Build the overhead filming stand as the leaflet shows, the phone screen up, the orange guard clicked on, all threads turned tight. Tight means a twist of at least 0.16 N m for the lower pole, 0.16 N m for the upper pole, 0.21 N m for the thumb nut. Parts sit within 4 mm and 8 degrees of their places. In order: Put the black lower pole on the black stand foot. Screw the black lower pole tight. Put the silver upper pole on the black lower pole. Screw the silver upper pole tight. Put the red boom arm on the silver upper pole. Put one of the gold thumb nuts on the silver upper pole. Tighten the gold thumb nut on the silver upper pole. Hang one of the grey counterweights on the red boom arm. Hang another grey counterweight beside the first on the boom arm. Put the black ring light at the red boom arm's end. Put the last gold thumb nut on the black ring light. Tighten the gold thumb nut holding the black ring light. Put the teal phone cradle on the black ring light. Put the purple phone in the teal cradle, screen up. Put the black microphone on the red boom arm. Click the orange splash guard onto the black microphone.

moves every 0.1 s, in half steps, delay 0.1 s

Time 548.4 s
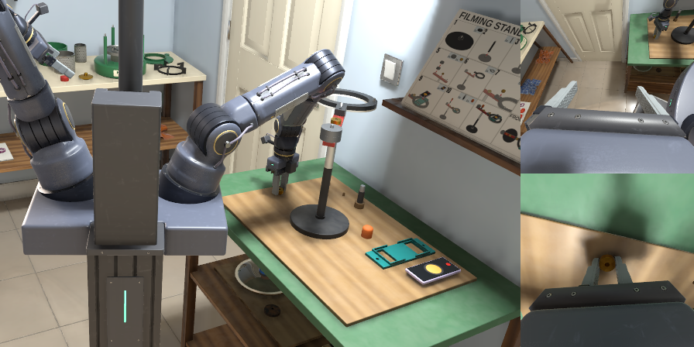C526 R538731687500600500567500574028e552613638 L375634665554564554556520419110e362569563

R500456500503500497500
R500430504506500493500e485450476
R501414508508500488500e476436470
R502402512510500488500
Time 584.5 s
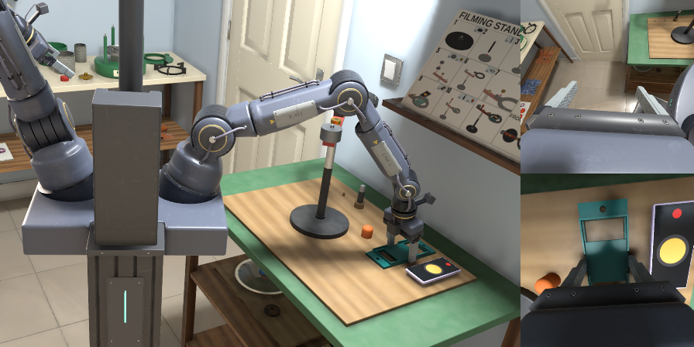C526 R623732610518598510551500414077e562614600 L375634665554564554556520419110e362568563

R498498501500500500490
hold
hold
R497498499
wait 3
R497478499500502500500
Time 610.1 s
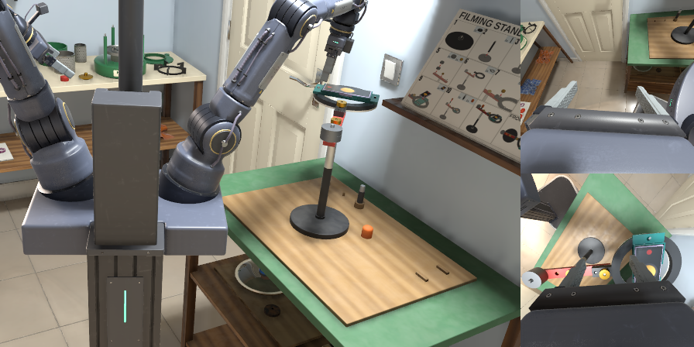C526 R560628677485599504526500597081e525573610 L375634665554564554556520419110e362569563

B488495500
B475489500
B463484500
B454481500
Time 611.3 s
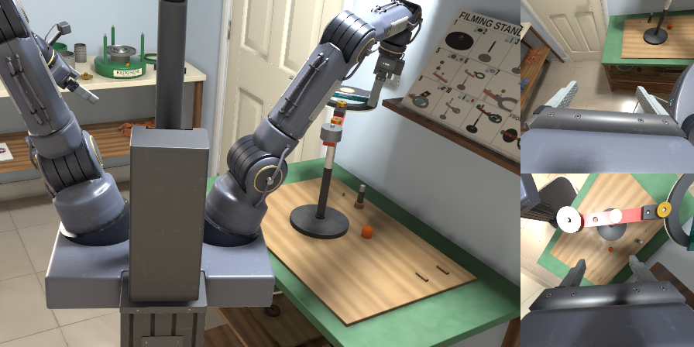C526 R588628629485599504526500597081e552573564 L403634617554564554556521420110e389569516

hold
hold
hold
hold
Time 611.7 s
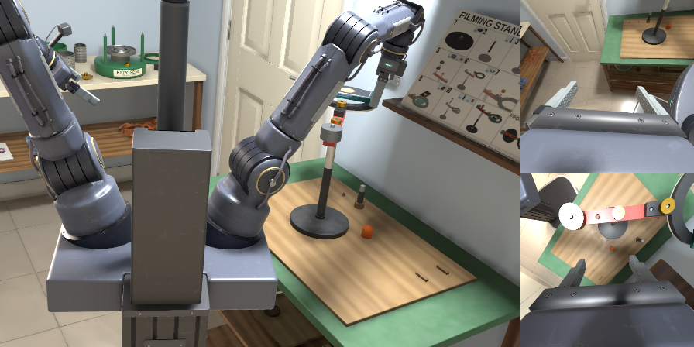C526 R587628630485599504526500597081e553573563 L402635618554564554556520420110e389569516

hold
hold
hold
R501482487500508496460
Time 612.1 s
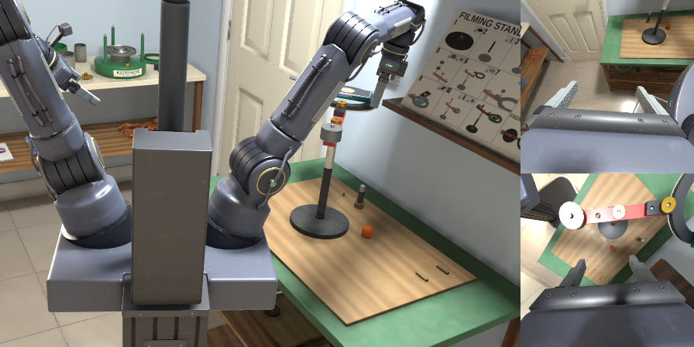C526 R588628630485599504526500597081e553573563 L403634618554564554556520420110e389569515

R507472474501516491460
R514496457501522487460
R519534448503526486500
R525558452505530483466
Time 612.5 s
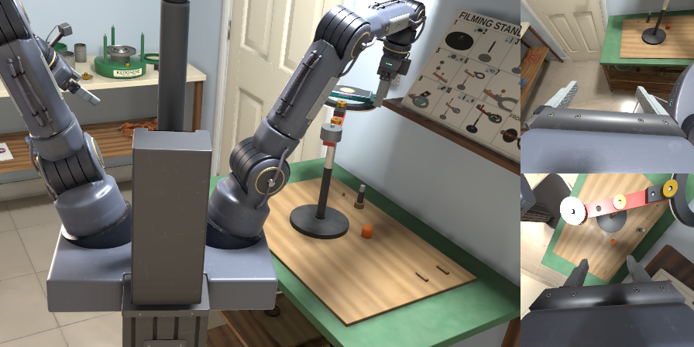C526 R591629622495600507541496591057e544568558 L403634618554564554556520420110e389569515

R526568467506530483500
R528576479509530484500
R527580488510530486500
R526580497510530486500
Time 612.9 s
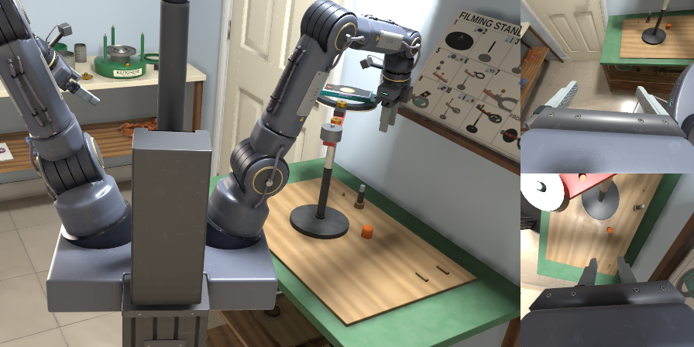C526 R597645617508599512560485579037e539567556 L402634618554564554556520420110e389569515

R525582504512532487500
R522580513513530489500
R521580522514530491500
R518578532516530492500
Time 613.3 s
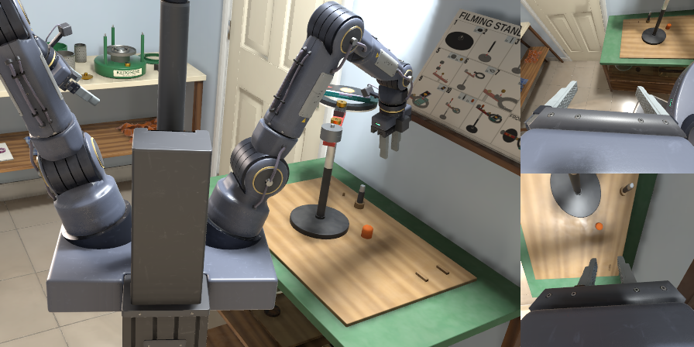C526 R603664620520596518575473561037e545569558 L403634618554564554556520420110e389569515

R516576537517532494500
R511570547516532498500
R506568557518532502500
R502562563518532504500e549540541
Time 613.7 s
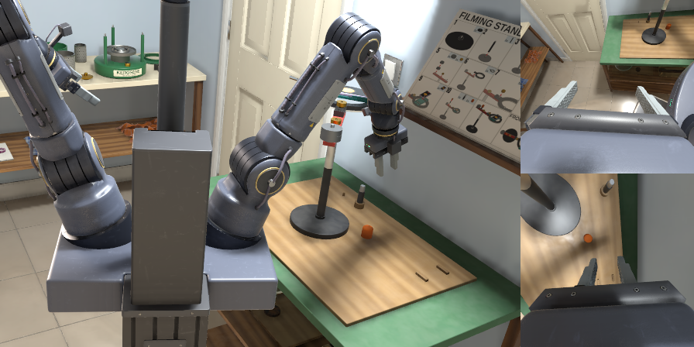C526 R605680630526593524586466538037e556576565 L403634618554564554556520420110e389569515

R499556566518532508500
R496550570517532511500
R494544570516530513500
R493540567514530516500
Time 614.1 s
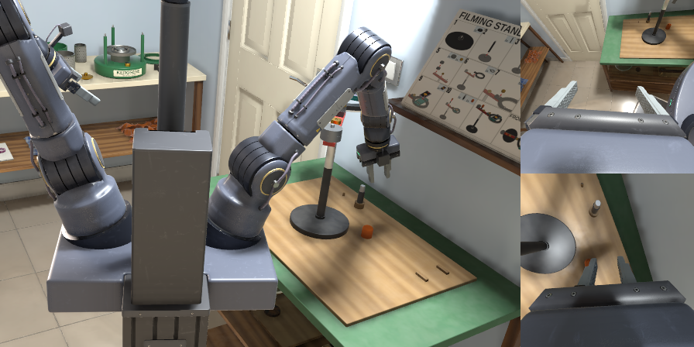C526 R604692646525592530595470512037e565585577 L403634618554564554556520420110e389569515

R492538565515530518500
R489536564514528520500
R489534562512528521500
R490534559510528522500
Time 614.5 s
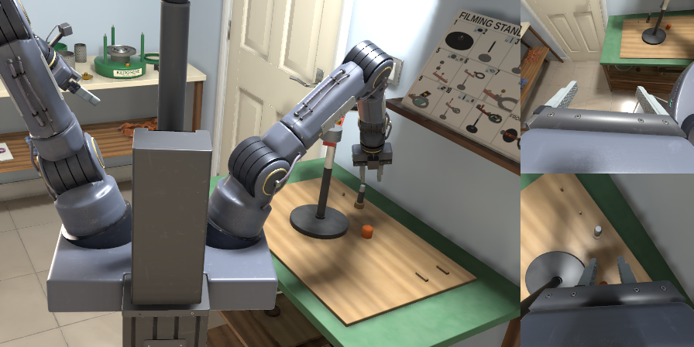C526 R602702662517593534598487485037e569595586 L403634618554564554556520420110e389569515

R491532552509524520500
R493528539508520516500
R496522525505514513500
R498510511
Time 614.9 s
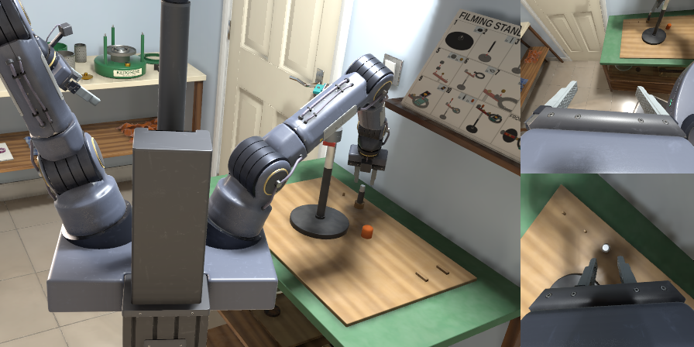C526 R601708670511593536596500472037e573603592 L403634618554564554556520420110e389569515

hold
R499496498502500499500
hold
R499498496
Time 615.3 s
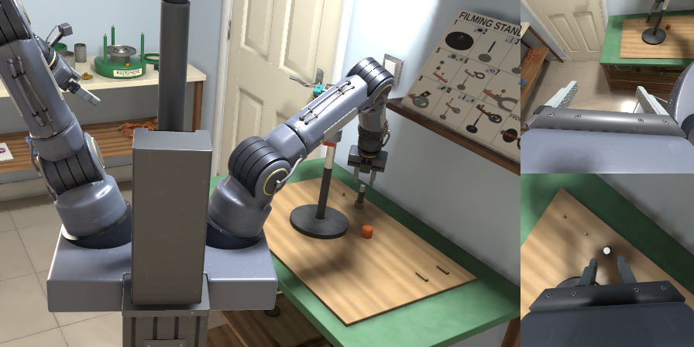C526 R601708670511593536596500472037e573604592 L403634618554564554556520420110e389569515

R499502498
R502518506
R506538515
R507548519
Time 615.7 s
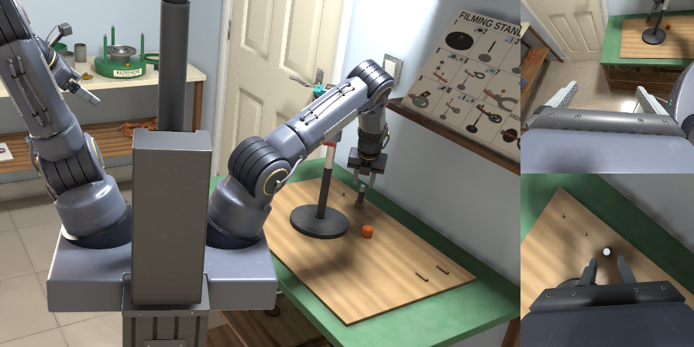C526 R602714673511593536596500472037e574608595 L403634618554564554556520420110e389569515

R505548519
R504544516
R502536512500502500500
R503524508
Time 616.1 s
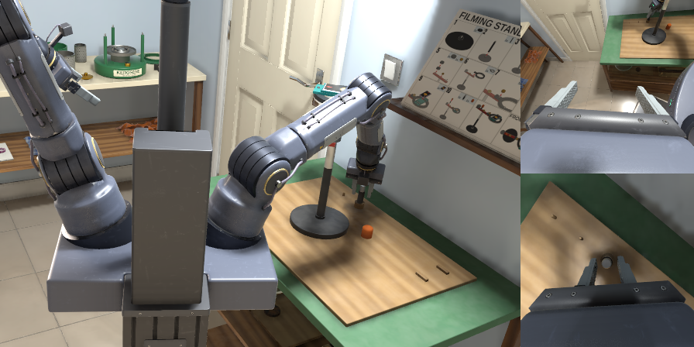C526 R603723676511593536596500471037e575617600 L403634618554564554556520420110e389569515

R501512504500500500500
R501504502
hold
hold
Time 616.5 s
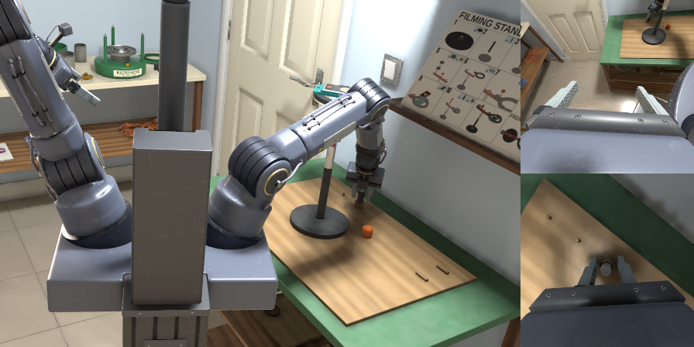C526 R603725677511593536596500471037e575619601 L403634618554564554556520420110e389569515

R497498497500500500463
R499498498
R499498498
hold
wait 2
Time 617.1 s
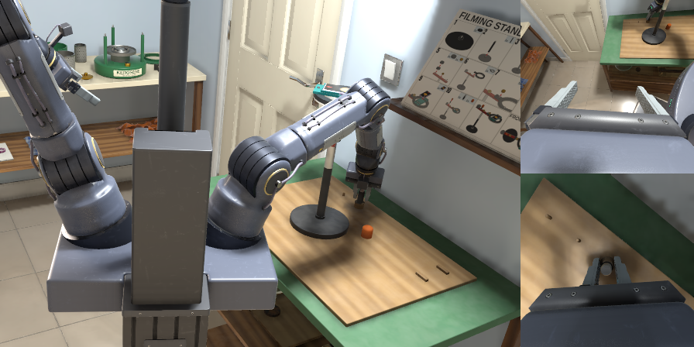C526 R603725677511593536596500471019e575619601 L403634618554564554556520420110e389569515

hold
hold
R499476498
R498454494
R497440474502506499500
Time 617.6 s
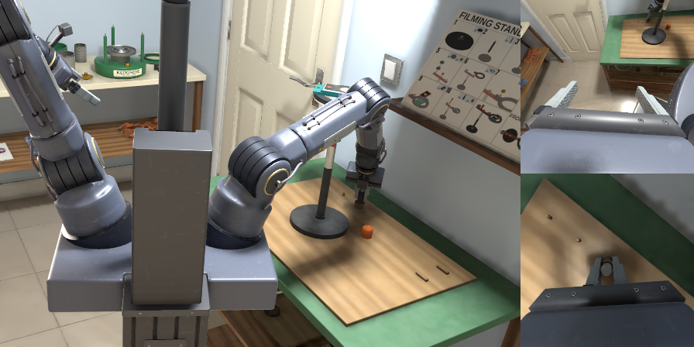C526 R603722677510593536596500471019e575616600 L403634618554564554556520420110e389569515

R496436448503512497500
R494442421503516497500
R493452405502518499500
R495450400498518501500
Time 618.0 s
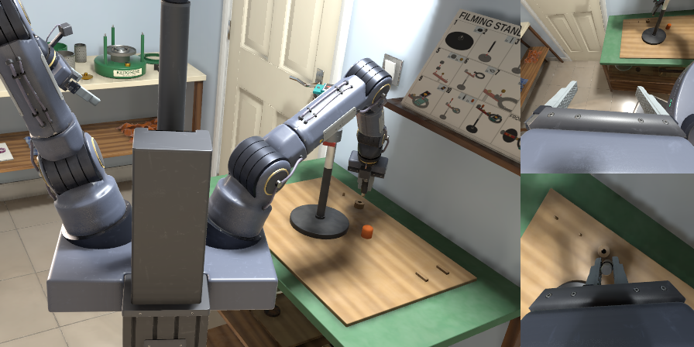C526 R603710664516592537593499462019e570598590 L403634618554564554556520420110e389569515

R495442406497518503500
R498430413497518503500e471436432
R498420424495516504500
R497410435491516505500
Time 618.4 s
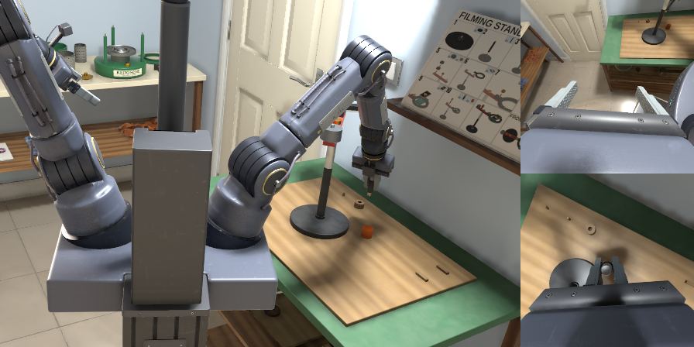C526 R602696644519593533587500450019e563584576 L403634618554564554556520419110e389569515

R494404444491516505500
R487402454491516505500
R481400460491516505500
R472400470493516505500
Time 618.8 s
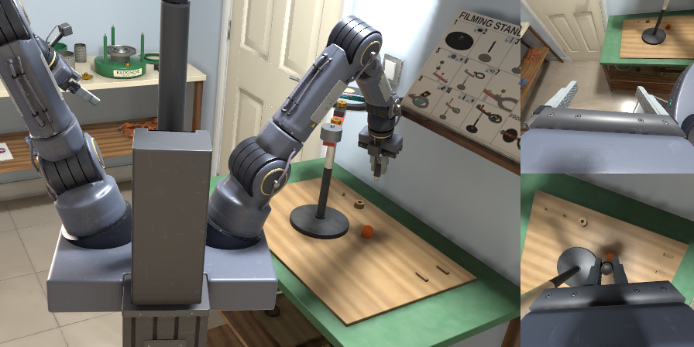C526 R600675633519595525580499440019e551573565 L403634618554564554556520420110e389569515

R462400478494516502500
R448408487496514501500
R435414496500516500500
R422422503503516497500
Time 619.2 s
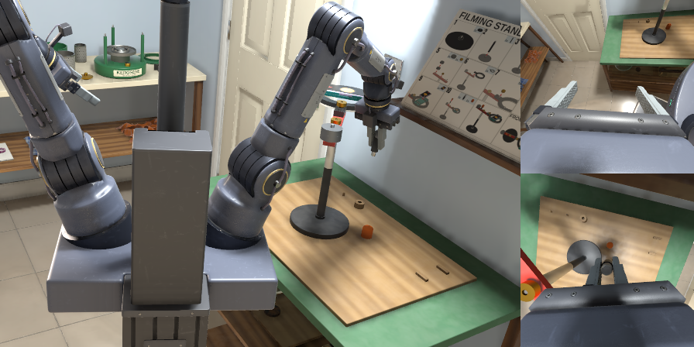C526 R591655628520596519572499431019e539567555 L403634618554564554556520420110e389569515

R416434510504516494500
R416452514507514495500
R421466516507512495500
R438488512507510495500
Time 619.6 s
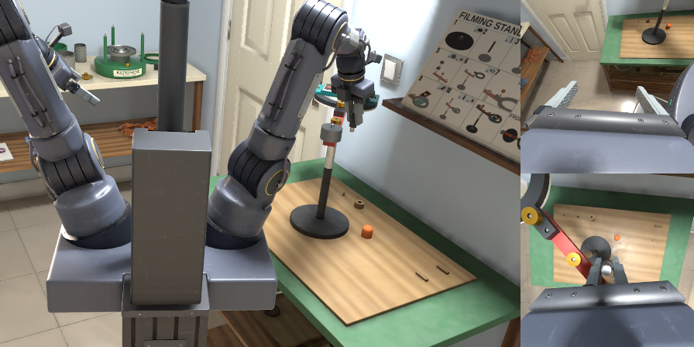C526 R573642631527594521563499423019e532565547 L402634618554564554556520420110e389569515

R459504509505508496500
R481506505504504499500e494496502
Re492496503
hold
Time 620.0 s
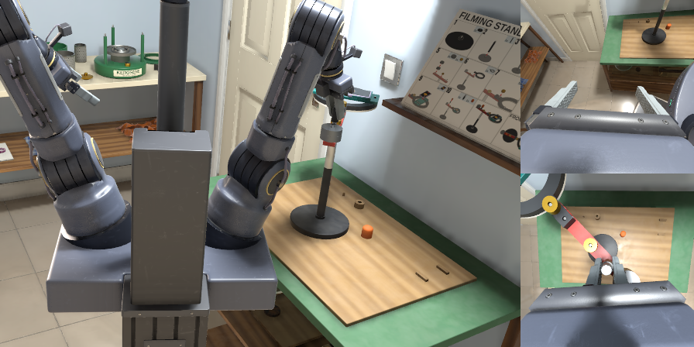C526 R565642632530593522559500420019e531564546 L402634618554564554556520420110e389568515

hold
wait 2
R502500499
hold
hold
